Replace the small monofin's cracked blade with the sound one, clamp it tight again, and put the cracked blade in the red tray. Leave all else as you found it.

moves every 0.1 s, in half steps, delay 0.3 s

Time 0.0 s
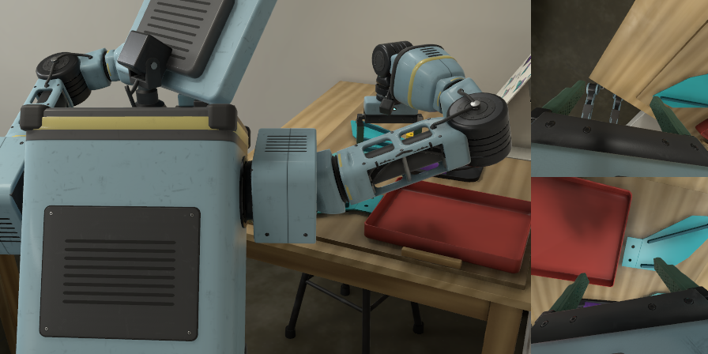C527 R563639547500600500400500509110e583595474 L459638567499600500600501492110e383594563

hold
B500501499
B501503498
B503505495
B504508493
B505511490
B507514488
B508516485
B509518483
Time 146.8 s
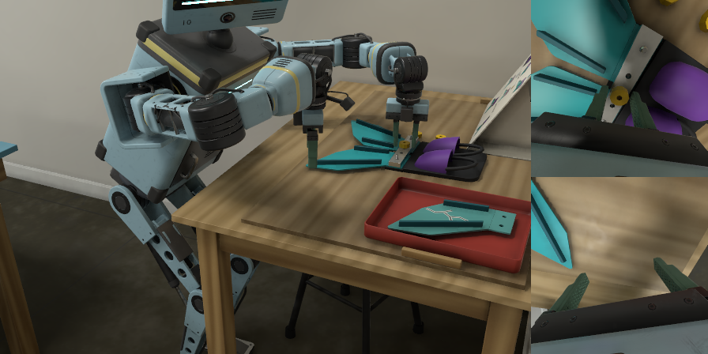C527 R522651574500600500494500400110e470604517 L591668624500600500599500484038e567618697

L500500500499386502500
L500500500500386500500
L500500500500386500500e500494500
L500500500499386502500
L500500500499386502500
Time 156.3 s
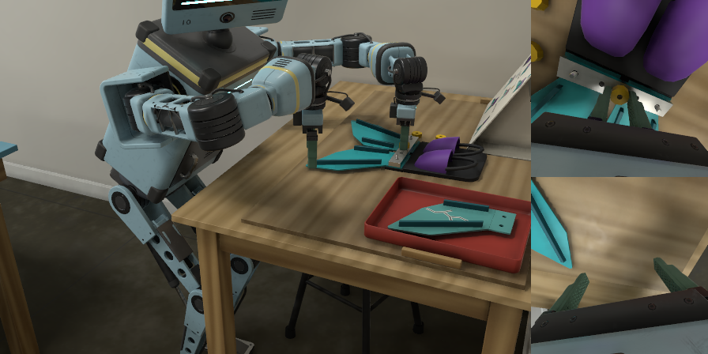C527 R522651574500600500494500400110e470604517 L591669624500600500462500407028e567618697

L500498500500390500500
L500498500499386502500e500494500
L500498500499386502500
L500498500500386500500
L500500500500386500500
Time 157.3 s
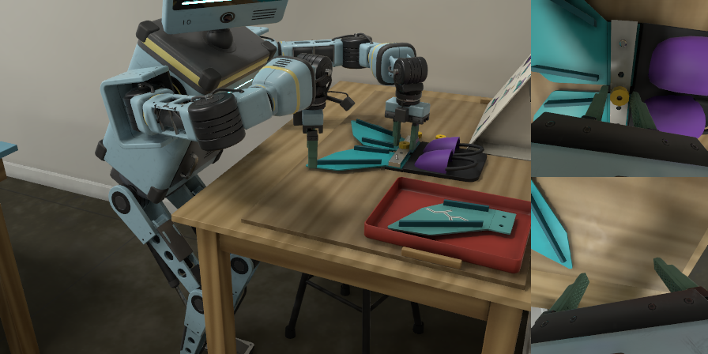C527 R522651574500600500494500400110e470604517 L591669624500600500585500448038e567618697

L500500500499386502500
L500500500500386500500
L500500500500386500500
L500500500499386502500e500494500
L500502500499386502500
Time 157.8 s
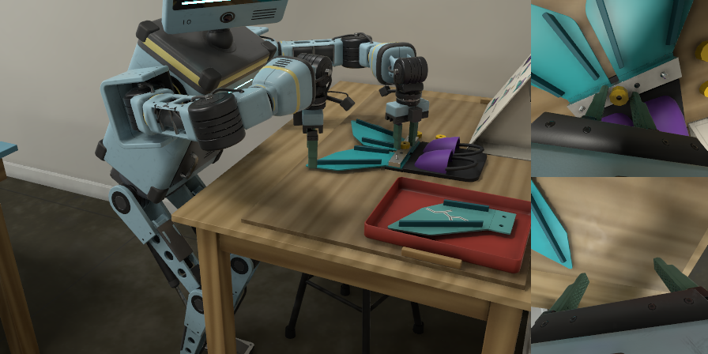C527 R522651574500600500494500400110e470604517 L591669624500600500587500550038e567618697

L500500500500386500500
L500500500500386500500
L500500500499386502500
L500500500499386502500
L500500500499386502500e500492500
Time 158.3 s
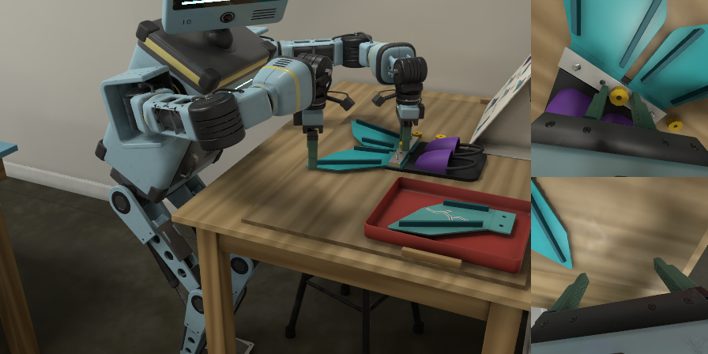C527 R522651574500600500494500400110e470604517 L591669624500600500499500600038e567617697

L500500500499386502500
L500498500500386500500
L500500500501400503462
L500500500500480500500
L500502500500566500500
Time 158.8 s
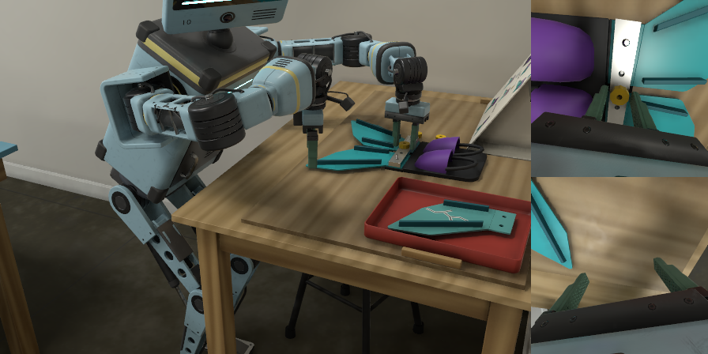C527 R522651574500600500494500400110e470604517 L591669624500600499412500547038e567617698

L500502500501608498500
L500504500501614498500
L500504500501614498500
L500506500501614498500e499498502
L499506502501614498500
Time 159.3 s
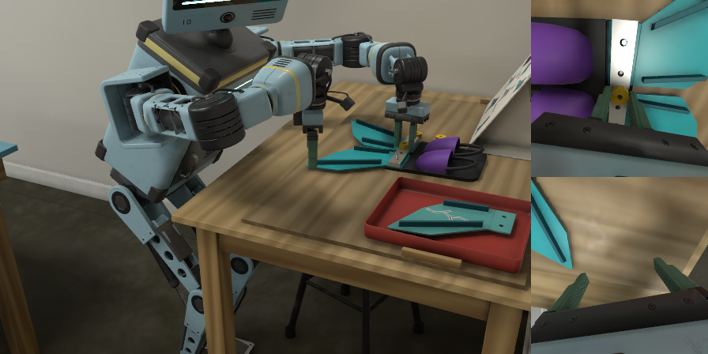C527 R522651574500600500494500400110e470604517 L591669624500600500426500568028e567617697

L499508502501614498500
L499508502501616498500
L499508502501616498500
L499508502500614500500
L499508502500614500500
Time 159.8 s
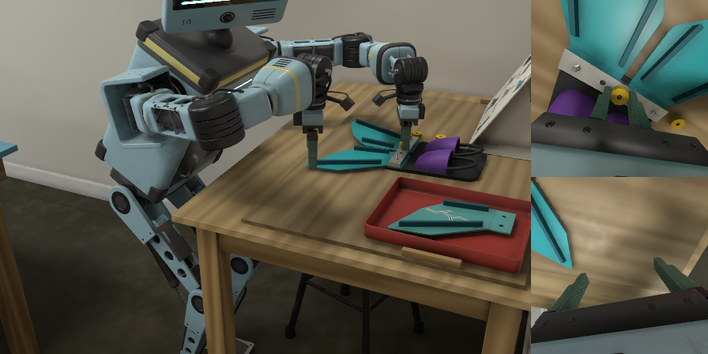C527 R522651573500600500494500400110e470604517 L591669624500600500523500597028e567617697

L499508502500614500500e500498500
L499508502501614498500
L499508502501614498500
L499508502501614498500
L501508503501614498500
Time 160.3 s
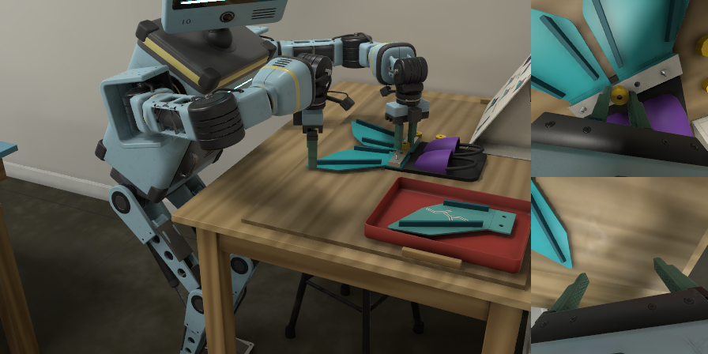C527 R522651574500600500494500400110e470604517 L591669624500600500597500526028e567618697

L501508503501614498500
L501508503501614498500
L501506503501614496500
L501506503501614496500e501496504
L501506503501614498500
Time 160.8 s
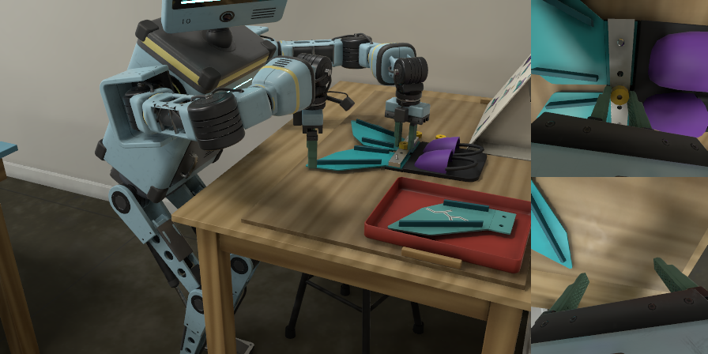C527 R522651574500600500494500400110e470604517 L591669624499600499569500428028e567618697

L501506503501614498500
R502498501500500500500 L501506503499614497500
L499506502501612498500
L499506502500578500500
L499506502500534500500
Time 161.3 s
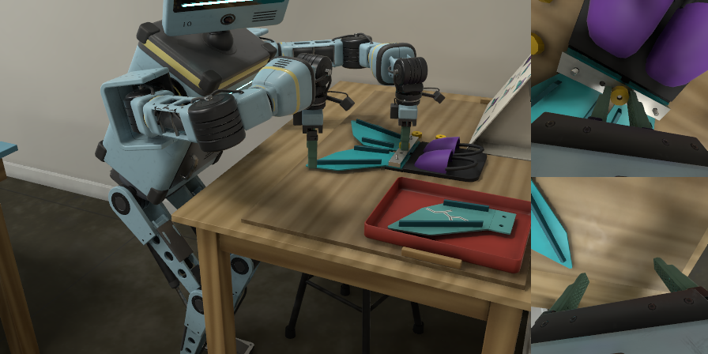C527 R522651574500600500494500400110e470605517 L591669624500600500471500404027e567618697

R502500501
hold
L499506502500502500519
hold
hold
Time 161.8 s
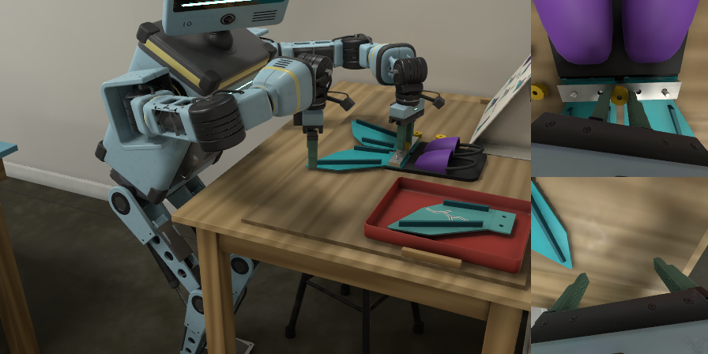C527 R522651574500600500494500400110e471605517 L591669624500600500433500426027e567619697

hold
L500498500500498500500
L503478503500470500500
L506452508500434500500e499474504
L516452527500408500500e496468518
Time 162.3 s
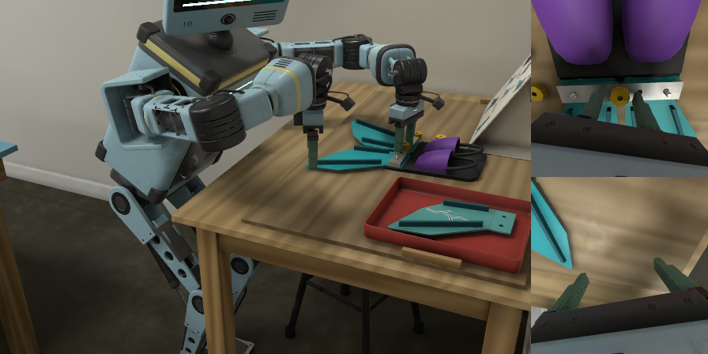C527 R522651574500600500494500400110e471605517 L591670624500600500432500427046e567619697

L526470547499394502500
L535488558499390502500
L538500561499390502500
L539500560499390502500
L542500558500388500500
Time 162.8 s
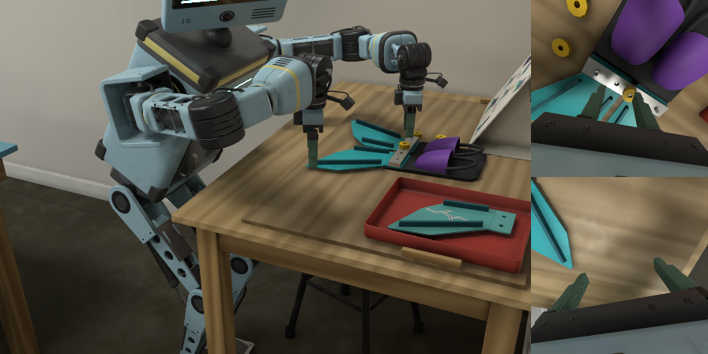C527 R522651574500600500494500400110e470604517 L595661631500600500499500400046e566614701

L548500552500388500500
L556500542500390500500
L565500526499390502500e501492484
L570502513500390500500
L561510506500394500500
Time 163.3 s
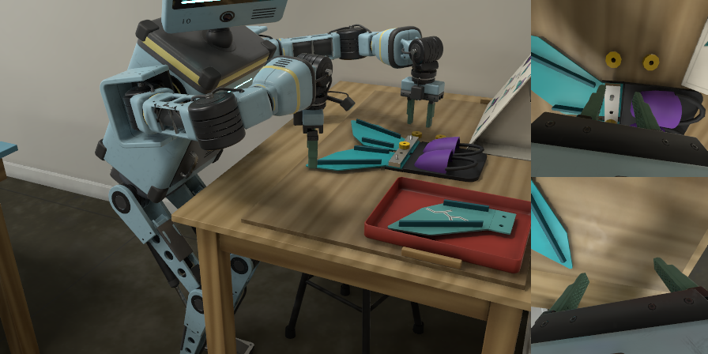C527 R522651574500600500494500400110e471604517 L607661646500600500586500449046e565615710

L547524503500402500500
L529520501500434500500
hold
L501500498501496498500
L500500500
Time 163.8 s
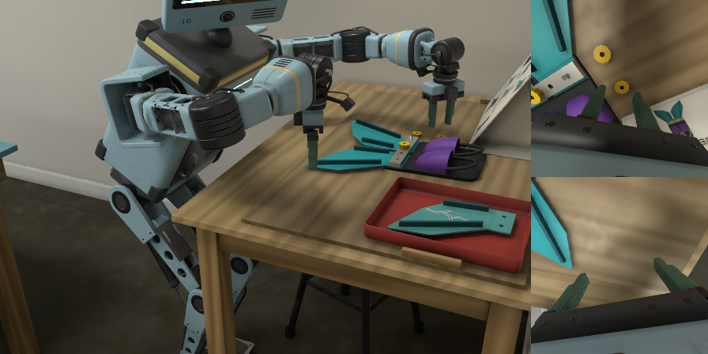C527 R522651574500600500494500400110e471604517 L623664649499600500591501541046e566615702

Re502510501 L500502500e501510503
L502522501500498500500
L503546499500494500500
L503548497500494500500
L498544499
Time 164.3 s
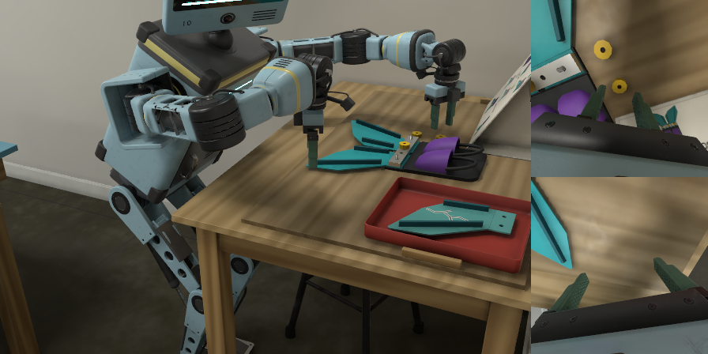C527 R522651574499600500494500400110e471605517 L623665649500600500589500546046e566616701

L500524500
L500510500
L500502500
L500500500500500500460
L500500500500500500460
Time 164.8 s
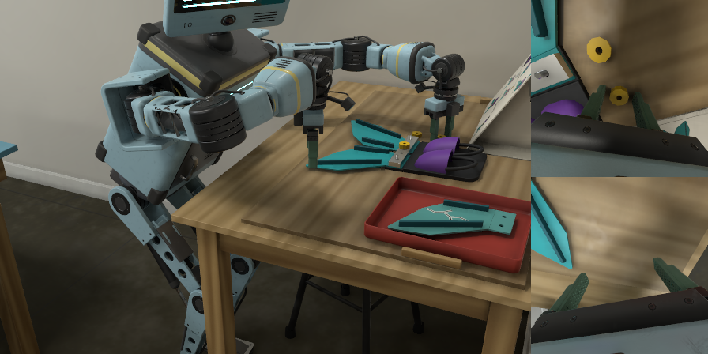C527 R522651574500600500494500400110e471605517 L624675649500600500587500549046e567621700

L500500500500500500461
hold
hold
hold
L500470500500478500500
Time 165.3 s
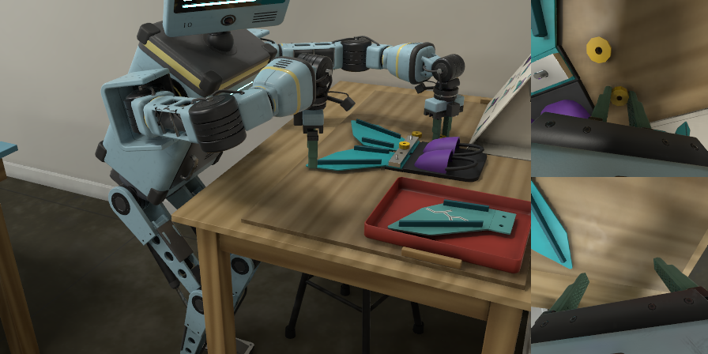C527 R522651574500600500494500400110e471605517 L624675649500600500587500549027e567621700

L496440501500454500500
L475432498500434500500
L452444499500420500500
L433466492499418502500
L422486487499420502500
L423500472499418502500
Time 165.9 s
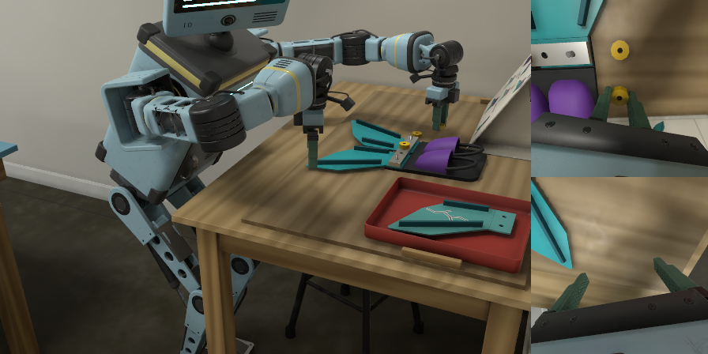C527 R522651574500600500494500400110e471605517 L620664648500600500563500578027e567617702

L436502447499416502500e501496492
L445502427499414504500e506492462
L450500416499410502500
L451500414499408502500
L451500412499408502500
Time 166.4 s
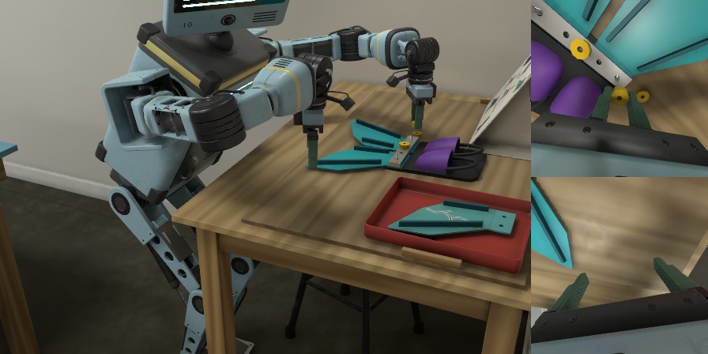C527 R522651574500600500494500400110e471605517 L602661640501600500491500600027e566616709

L451500412499408502500
L454502417500412500500
L459504427500422500500
L471512448500436500500
L483518469497452501500
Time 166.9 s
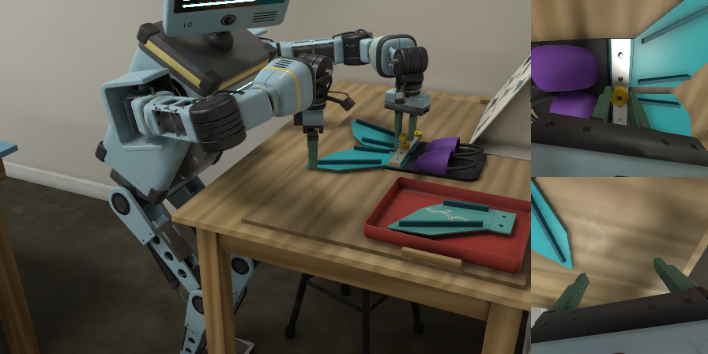C527 R522651574500600500494500400110e471605517 L588661617500600500419500559027e567615692

L492514487497474501500
hold
hold
L500500500
L500506500
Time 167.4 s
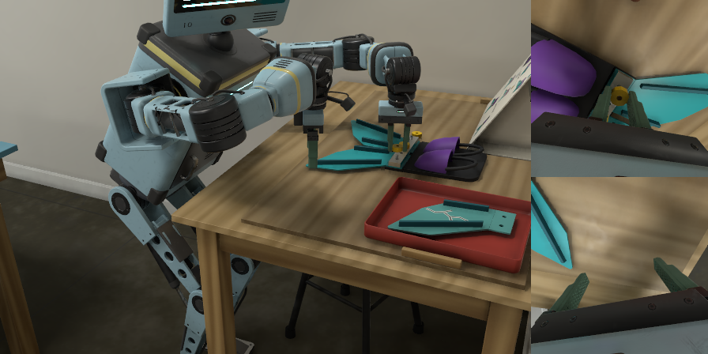C527 R523651574500600500494500400110e471605517 L582664607500600500402500518027e566616683

L502512501
L502514501
L500512500501500498500
L500514500
L500516500
L500510500
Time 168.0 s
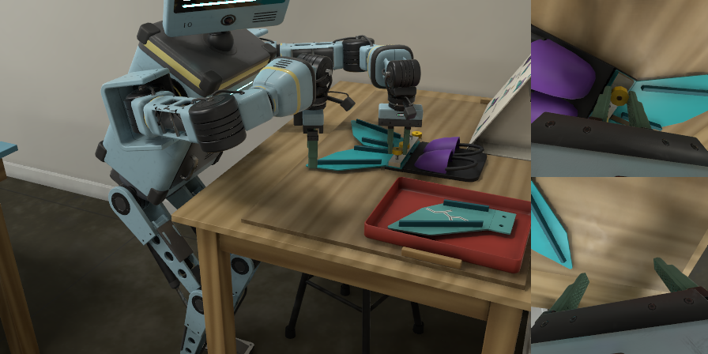C527 R522651574500600500494500400110e471605517 L582666607500600500402500519027e566617683

hold
hold
L500506500500546500500e500496500
L500506500502594501500
L500506500502614501500
L500506500500616500500
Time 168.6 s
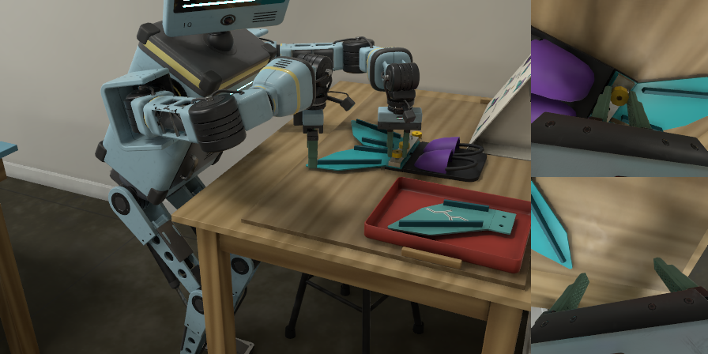C527 R522651574500600500494500400110e471605517 L582668607501600500402501519027e566618683

L500506500501616498500
L500508500501616498500
L500508500501616498500
L501508498501614498500
L501508498501614498500
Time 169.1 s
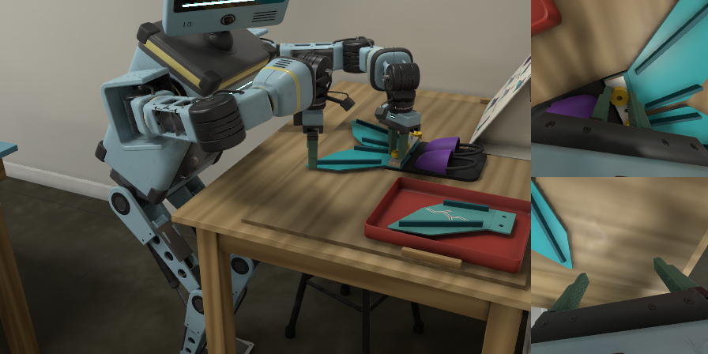C527 R522651574500600500494500400110e471605517 L582668607500600500460500592027e566617682

L501508498501616498500
L501506498501616498500
L501506498500616500500e500498500
L501506498501616498500
L501506498499616497500
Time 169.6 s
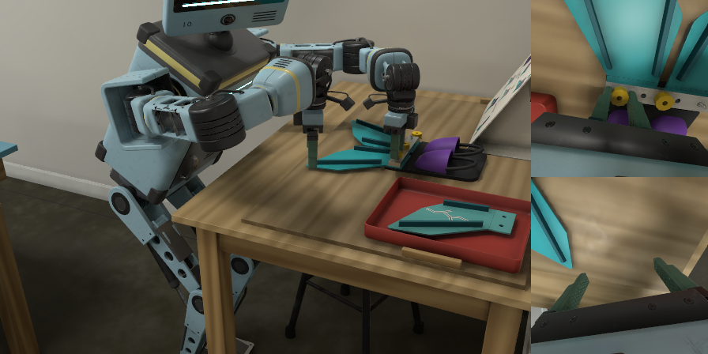C527 R522651574500600500494500400110e471605517 L582668608500600501561500579027e566618682

L501506498500616500500
L501506498501616498500
L501506498501616498500
L499506497501616498500
L499506497501616498500
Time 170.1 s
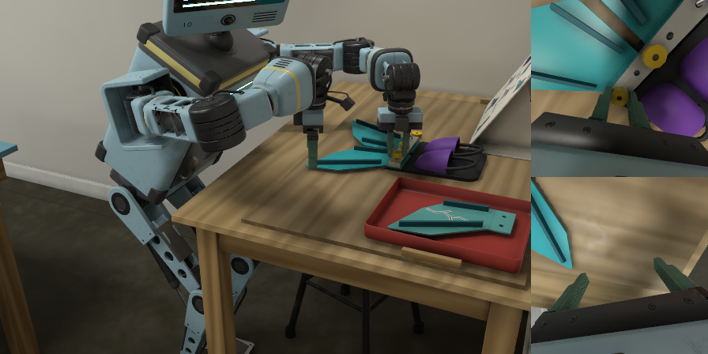C527 R522651574500600500494500400110e471605517 L582668608500600500599500485027e566618682

L499506497499616497500
L499506497499616497500e501496504
L499506497499616497500
L498506499499616497500
L498506499500616500500
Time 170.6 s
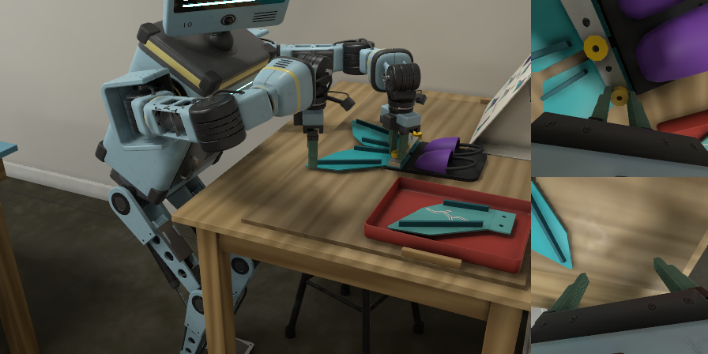C527 R522651574500600500494500400110e471605517 L582668608500600501534501406027e566619682

L498506499500610500511
L498506499500540500500
L500504500500448500500
L500498500500398500500
L500496500498388499500
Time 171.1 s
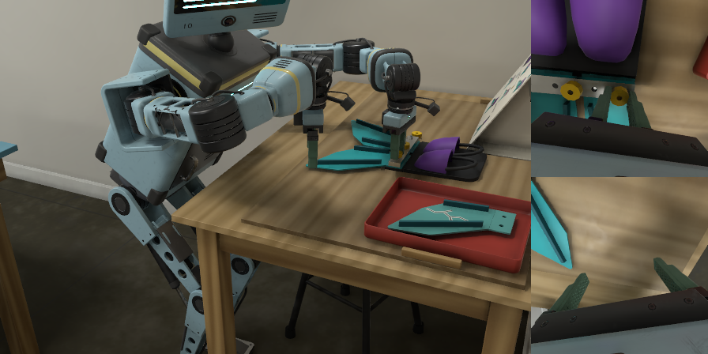C527 R522651574500600500494500400110e471605517 L582668607500600500435500424028e566619682

L500498500498386499500e500492500
L500498500499386502500
L500498500499386502500
L500502500500386500500
L500500500500386500500
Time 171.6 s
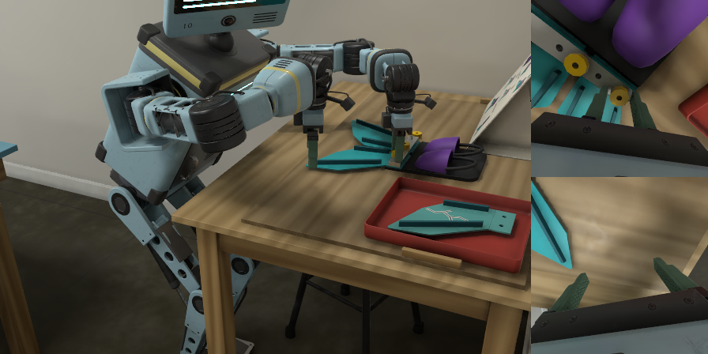C527 R522651574500600500494500400110e471605517 L582668607501600500508500400038e566618682

L500500500499386502500
L500500500500386500500
L500500500500386500500
L500500500498386499500e501492504
L500500500500386500500
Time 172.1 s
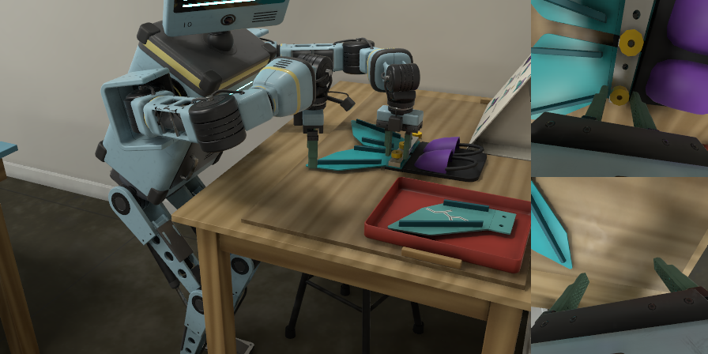C527 R522651574500600500494500400110e471605517 L582668607500600500591500459038e566618682

L500498500500386500500
L500498500499386502500
L500500500499386502500
L500502500500386500500
L500500500500386500500
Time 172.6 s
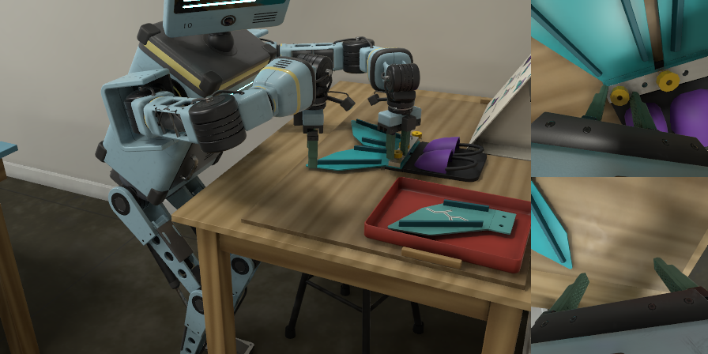C527 R522651574500600500494500400110e471605517 L582668607500600501580499560038e566617682

L500500500500386500500
L500500500500386500500
L500500500500386500500e499496502
L500500500499386502500
L500500500499386502500
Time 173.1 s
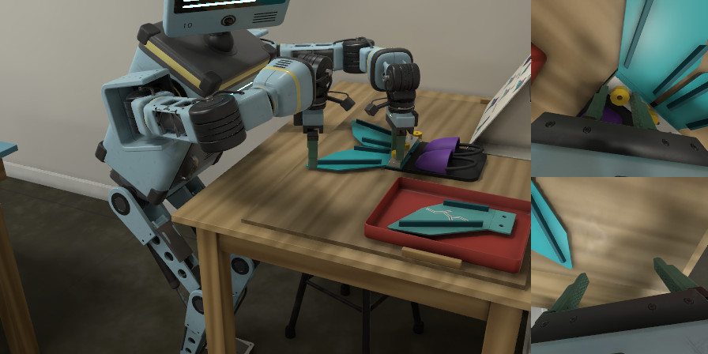C527 R522651574500600500494500400110e471605517 L582668607500600500485500599038e566618682

L500500500500386500462
L500500500500444500500
L498500499500536500500
L500500500500596500500e499496502
L500502500500614500500
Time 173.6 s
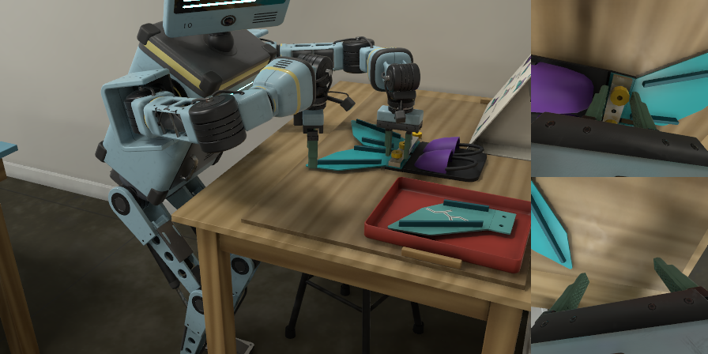C527 R522651574500600500494500400110e471605517 L582668607500600500406500535032e566617682

L500504500500614500500
L500504500501614498500
L500506500501616498500
L500506500501616498500
L500508500501614498500
